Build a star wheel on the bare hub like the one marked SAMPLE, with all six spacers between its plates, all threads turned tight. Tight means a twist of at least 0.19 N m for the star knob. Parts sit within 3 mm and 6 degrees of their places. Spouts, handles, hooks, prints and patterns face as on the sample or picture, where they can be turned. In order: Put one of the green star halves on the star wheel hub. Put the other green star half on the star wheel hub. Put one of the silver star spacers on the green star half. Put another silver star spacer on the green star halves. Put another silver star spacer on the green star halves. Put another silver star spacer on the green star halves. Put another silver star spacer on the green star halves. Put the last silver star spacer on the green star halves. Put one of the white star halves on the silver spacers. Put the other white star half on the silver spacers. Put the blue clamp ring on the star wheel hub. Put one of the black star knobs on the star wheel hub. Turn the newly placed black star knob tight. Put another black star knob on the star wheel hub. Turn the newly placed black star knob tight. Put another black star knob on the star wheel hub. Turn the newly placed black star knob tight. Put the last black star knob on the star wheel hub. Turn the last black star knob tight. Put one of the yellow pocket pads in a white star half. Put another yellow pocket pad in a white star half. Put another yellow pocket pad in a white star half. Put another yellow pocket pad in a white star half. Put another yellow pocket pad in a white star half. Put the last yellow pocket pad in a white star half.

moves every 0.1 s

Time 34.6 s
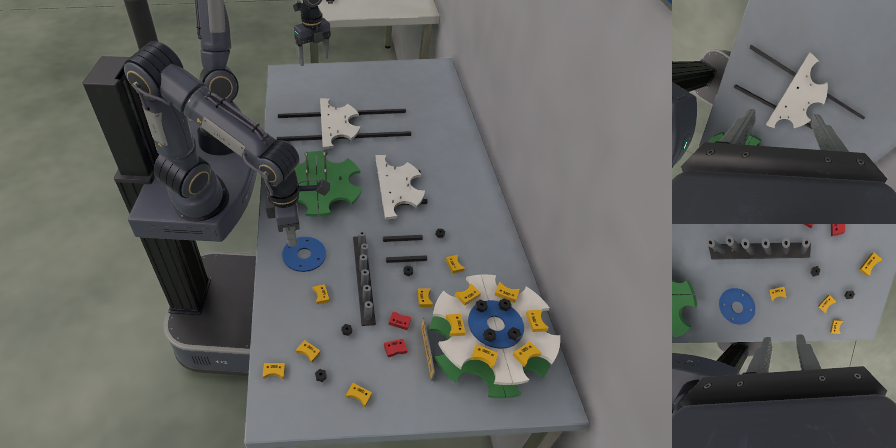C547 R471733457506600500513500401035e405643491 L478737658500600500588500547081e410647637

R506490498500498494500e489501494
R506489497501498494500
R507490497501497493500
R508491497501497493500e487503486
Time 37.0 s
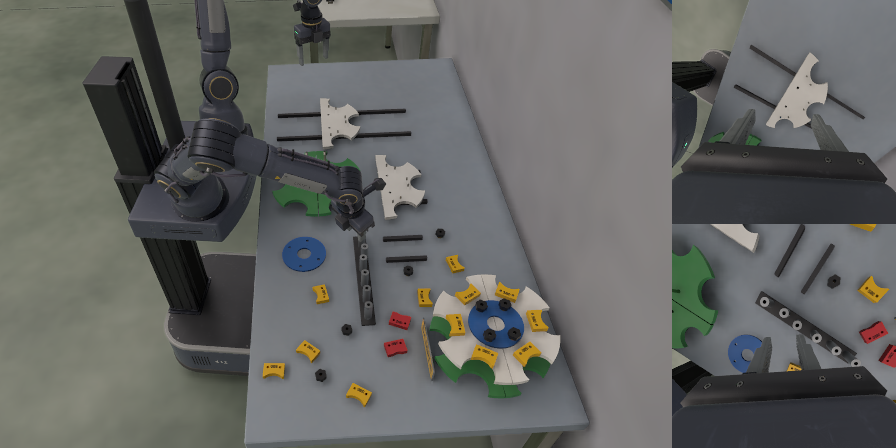C547 R511764487509597522566511425035e436667461 L478737658500600500588500547081e410647637

R506523527494490503500e531506522
R505521524493491503500e527505523
R504518521493491502500e524505523
R503516519494491501500e520503524
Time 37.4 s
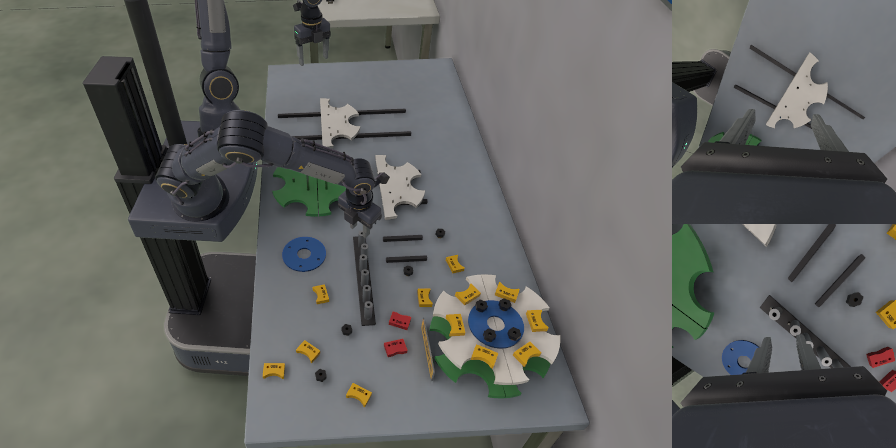C547 R513773497503599513576506435035e449669471 L478737658500600500588500547081e410647637

R502514517494492501500e518503523
R502511514494493501500e515503522
R501509512494494501500e512502520
R501507510495494500500e510502517
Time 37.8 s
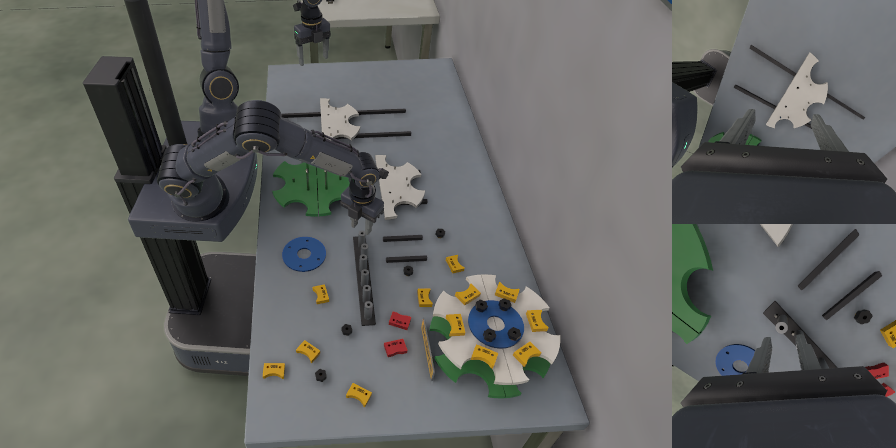C547 R514778504500600504582502443035e456671480 L478737658500600500588500547081e410647637

R501506508496495500500e508502514
R500505505497497500500e506502511
R499502504498498500500e504501508
R499500502
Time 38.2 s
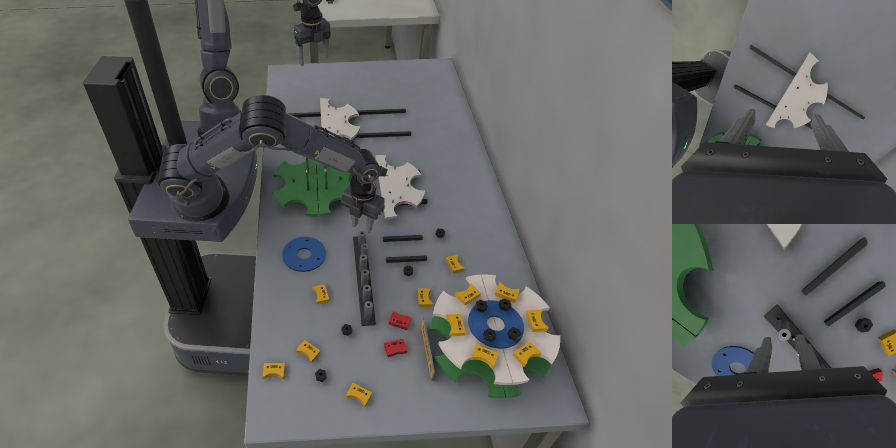C547 R515780506500600500585500447035e458671485 L478737658500600500588500547081e410647637

hold
hold
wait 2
R499507499
R500514499
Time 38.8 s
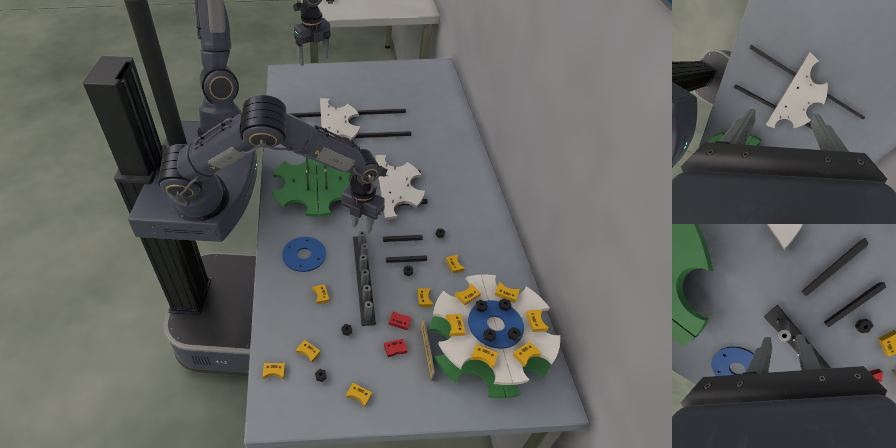C547 R515781506500600500585500447035e459672486 L478737658500600500588500547081e410647637

R500520499
R499520499
R499517499
R499511499
